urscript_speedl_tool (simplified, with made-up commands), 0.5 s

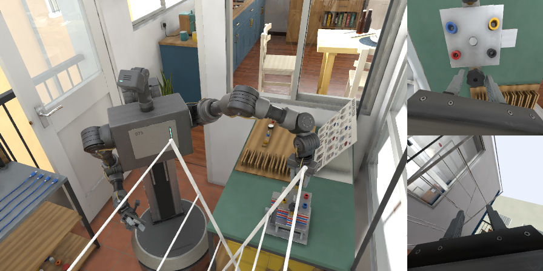R -369 1077 799, 45 -55 -70, -73 -68 7, 50. L 347 900 858, 0 100 0, -78 0 63, 47. Base. Camera 1862, -4 59 80, 100 6 0

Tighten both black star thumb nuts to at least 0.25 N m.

right: speedl(in_tool([0.000, 0.000, 0.000, 0.00, 0.00, 0.00]), a=5)
right: rq_move(139)
left: speedl(in_tool([0.000, 0.002, 0.000, 0.01, 0.00, 0.29]), a=5)
left: rq_move(187)
set_base([0.000, 0.000, 0.000])
